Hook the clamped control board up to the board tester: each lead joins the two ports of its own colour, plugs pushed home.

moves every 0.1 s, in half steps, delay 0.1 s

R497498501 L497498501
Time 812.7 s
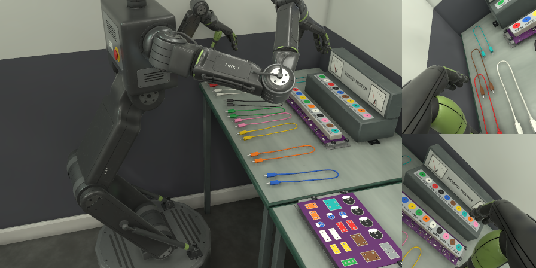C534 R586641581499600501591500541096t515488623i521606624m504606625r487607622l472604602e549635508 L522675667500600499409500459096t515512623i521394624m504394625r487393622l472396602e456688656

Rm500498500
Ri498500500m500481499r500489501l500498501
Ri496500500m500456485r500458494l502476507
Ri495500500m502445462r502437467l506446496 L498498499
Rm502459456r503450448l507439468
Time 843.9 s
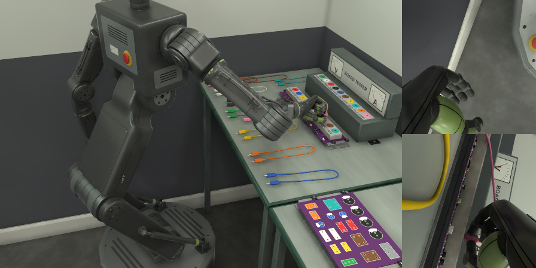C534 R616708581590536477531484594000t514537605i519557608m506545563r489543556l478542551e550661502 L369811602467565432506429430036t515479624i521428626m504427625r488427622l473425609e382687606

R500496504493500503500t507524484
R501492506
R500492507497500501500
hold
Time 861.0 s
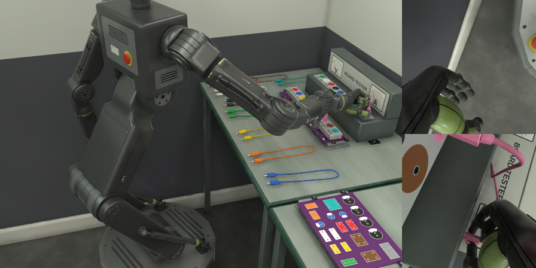C534 R650696571590534474530494595006t511533604i518563608m507545562r490543556l478542551e552658505 L369811602467565432506429430036t515479624i521428626m504427625r488427622l473425609e382687606

R499478502m500499505r500500503l500499501
R499472502r500500502l500500501e510480492
R499474502t502499501m500499504r500500502l501499505
R500484500t502499501m500500504
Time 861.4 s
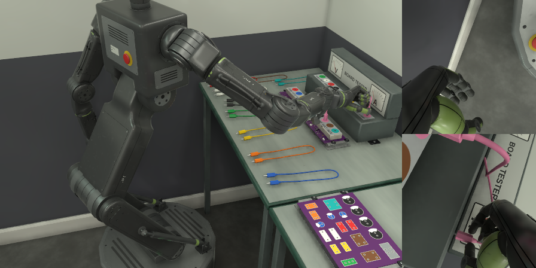C534 R650691571590534474530494595006t514532605i518563608m507544568r490543559l478541552e554655503 L369811602467565432506429430036t515479624i521428626m504427625r488427622l473425609e382687606

Rt503499501m500500504r500497504l501499503
Rr500498504l500500502
Rm500500502r500499502l500500502
Rt501505500i501495500m500500502r500500503l500500503
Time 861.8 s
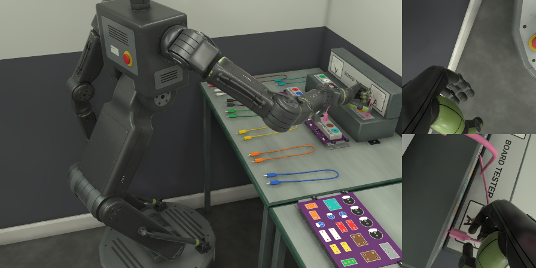C534 R650690571590534474530494595007t517531606i518563608m507543572r490541564l478539557e554655503 L369811602467565432506429430036t515479624i521428626m504427625r488427622l473425609e382687606

hold
Ri500495500
Ri500495500
Ri501495500
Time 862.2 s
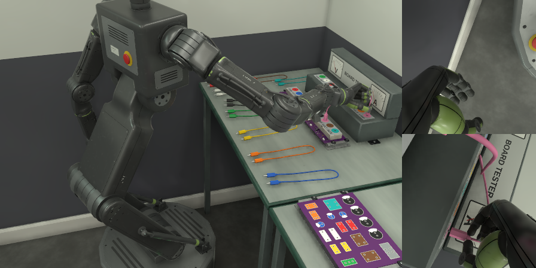C534 R650690571590534474530494595000t518536606i518558608m507543574r490541566l478539560e554655503 L369811602467565432506429430036t515479624i521428626m504427625r488427622l473425609e382687606

Rt500501500i501495500
Rt500501499i501496498
Rt501510494i502489493m500500498r500500498l501500498
Rt502517490i503484488m500500497r500500497
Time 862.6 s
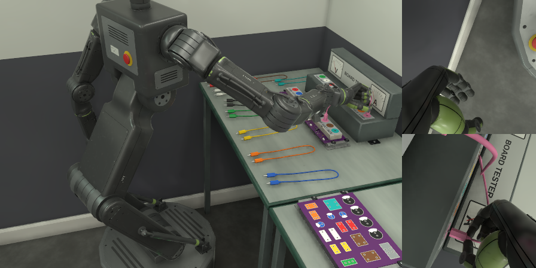C534 R650690571590534474530494595000t518536606i519554608m507543574r490541566l478539560e554655503 L369811602467565432506429430036t515479624i521428626m504427625r488427622l473425609e382687606

Rt503518489i504483488m500500497l501500497
Rt503518489i504483488m500500497r500500497
Rt503519488i504482487m500500497r500500497l501500498
Rm500500497r500500497l501500498
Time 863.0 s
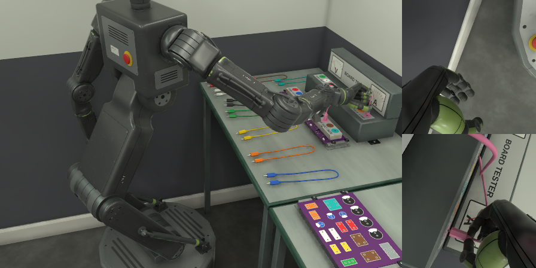C534 R650690571590534474530494595000t518538605i519552607m507543570r490540563l479539557e554655503 L369811602467565432506429430036t515479624i521428626m504427625r488427622l473425609e382687606

Ri504482487m500500497r500500497l500500498
Rm500500497l500500498
Rm500500497r500501497l500500498
hold
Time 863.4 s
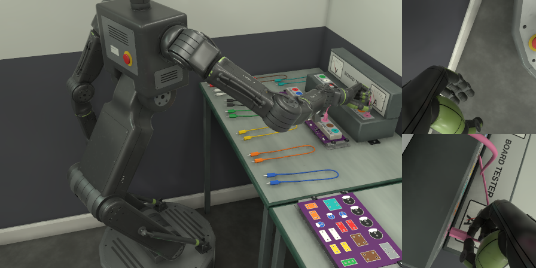C534 R650690571590534474530494595000t518538605i519552607m507544566r490540559l479539554e554655503 L369811602467565432506429430036t515479624i521428626m504427625r488427622l473425609e382687606

Rm500501498l500501498
R499504502
R499510502m500501498r499501499
R498516499
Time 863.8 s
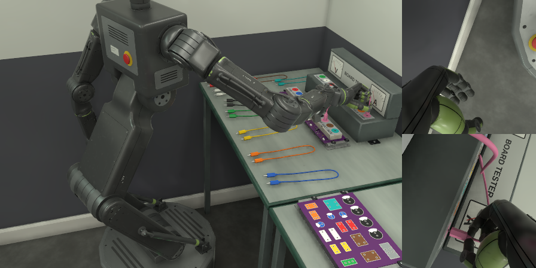C534 R650690571590534474530494595000t517538605i519552607m507545563r490541557l479540552e554655503 L369811602467565432506429430036t515479624i521428626m504427625r488427622l473425609e382687606

R498520499t503519488l500501499
R498526499r500501499
R499530497
R500536496
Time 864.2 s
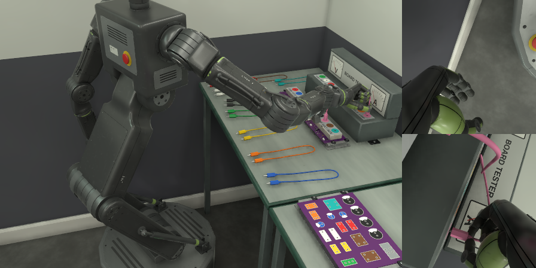C534 R650691571591533474529493595000t516539605i519553607m507545562r490542556l478541551e554656504 L368811602468565432506429430036t515479624i521428626m504427625r488427622l473425609e382687606

R500540496
hold
hold
R497524498
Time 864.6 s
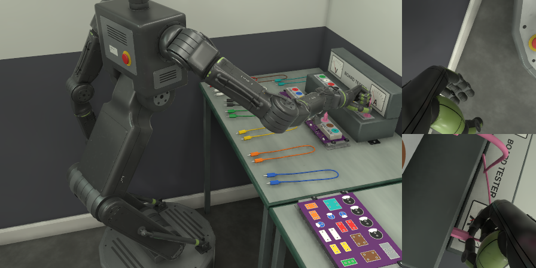C534 R651692571591533474530492595000t516539605i519553607m507545562r490543556l478541551e553657504 L368811602468565431506429430036t515479624i521428626m504427625r488427622l473425609e382687606

R497516501
R496508502
R496500502
R497494505
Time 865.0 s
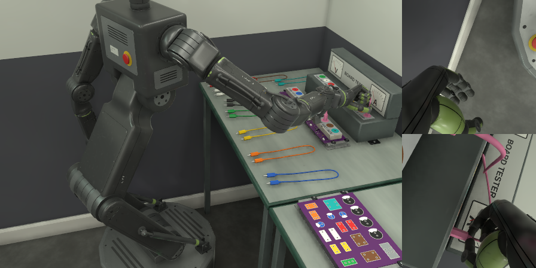C534 R650692571590535474530493595000t517539605i519553608m507545562r490543556l478541551e554656504 L369811602467565432506429430036t515479624i521428626m504427625r488427622l473425609e382687606

R497488505
R497488505
R497488505
hold
hold
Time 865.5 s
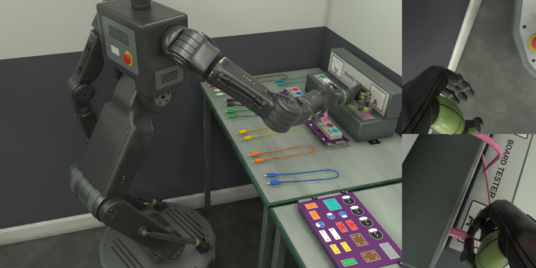C534 R650691571590534474530495595000t518539605i519552608m507545562r490543556l478541551e554655503 L369811602467565432506429430036t515479624i521428626m504427625r488427622l473425609e382687606

R497488505
R497486505
Ri505481486
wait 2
Rt502517489i504484487m500500501l500500501
Rt501507496i502495494m500499505r500499502
Rt499495501i499509499m499499509r500498505l501498505
Rt499489501i498513500m499498508r500498509l501498508
